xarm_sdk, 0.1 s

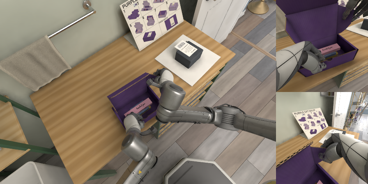R 663 -112 965, 56 21 -80, 36 -93 0, 3, tips 19 50 132, 24 65 133, 6 72 134, -11 78 132. L 568 51 860, -2 -39 -92, -100 6 0, 0, tips 17 -40 133, 25 -53 134, 5 -54 135, -11 -54 131. Base. Camera 365 145 1627, 40 -21 -89, -62 -78 -9
right.set_servo_cartesian([663.1, -112.2, 965.4, 179.8, -37.1, 20.9])
right.set_gripper_position(21)
right.move_thumb(18.7, 50.2, 131.5)
right.move_index(24.2, 65.4, 133.1)
right.move_middle(6.4, 72.5, 133.6)
right.move_ring(-10.9, 78.1, 131.9)
left.set_servo_cartesian([567.7, 50.7, 860.0, -179.8, -23.2, -93.3])
left.set_gripper_position(0)
left.move_thumb(16.9, -40.3, 133.5)
left.move_index(24.8, -53.5, 133.6)
left.move_middle(5.3, -53.6, 135.3)
left.move_ring(-11.0, -54.0, 131.4)
base.move(0.0, 0.0, 0.0)

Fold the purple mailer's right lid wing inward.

right.set_servo_cartesian([661.5, -107.7, 965.5, 179.8, -36.9, 13.9])
right.set_gripper_position(0)
right.move_thumb(18.7, 62.2, 126.5)
right.move_index(24.2, 64.8, 132.9)
right.move_middle(6.4, 72.0, 133.7)
right.move_ring(-10.9, 73.2, 130.4)
left.set_servo_cartesian([567.7, 50.8, 859.7, -179.9, -23.1, -92.9])
left.move_thumb(16.9, -75.2, 116.0)
left.move_index(22.1, -43.8, 129.1)
left.move_middle(5.4, -42.4, 129.0)
left.move_ring(-10.5, -45.7, 127.4)
base.move(0.0, -0.1, 0.0)
